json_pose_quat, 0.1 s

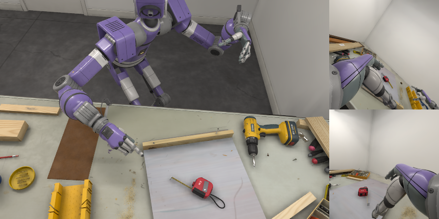R 573 -441 196, 56 43 -70, 82 -22 52, 68, tips 15 -11 123, 15 100 126, 6 44 74, -10 40 67. L 525 118 334, -3 -96 -28, -100 4 -2, 96, tips 15 12 123, 21 -106 124, 4 -106 125, -13 -107 122. Camera 923 -647 951, -44 42 -79, 66 75 4
{"right": {"position": [0.573, -0.441, 0.196], "rotation": [0.033, 0.680, 0.624, 0.383], "gripper": 0.068, "thumb": [0.015, -0.011, 0.123], "index": [0.015, 0.100, 0.126], "middle": [0.006, 0.044, 0.074], "ring": [-0.010, 0.040, 0.067]}, "left": {"position": [0.525, 0.118, 0.334], "rotation": [0.426, 0.551, -0.580, 0.423], "gripper": 0.096, "thumb": [0.015, 0.012, 0.123], "index": [0.021, -0.106, 0.124], "middle": [0.004, -0.106, 0.125], "ring": [-0.013, -0.107, 0.122]}}

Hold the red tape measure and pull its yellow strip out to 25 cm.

{"right": {"position": [0.604, -0.420, 0.177], "rotation": [0.070, 0.662, 0.664, 0.339], "index": [0.015, 0.104, 0.124], "ring": [-0.010, 0.041, 0.066]}, "left": {"rotation": [0.427, 0.551, -0.580, 0.423]}}
